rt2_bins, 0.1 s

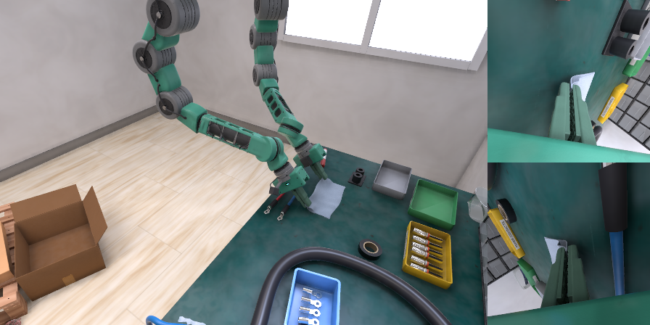R 488 -113 780, 70 12 -71, -70 -12 -71, 3. L 456 60 779, 70 12 -71, 70 13 71, 2. Base. Camera 767 -789 1439, -54 62 -57, 74 67 3

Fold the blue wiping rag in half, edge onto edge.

0 128 128 128 128 128 128 244 129 128 130 128 128 128 255 128 128 128
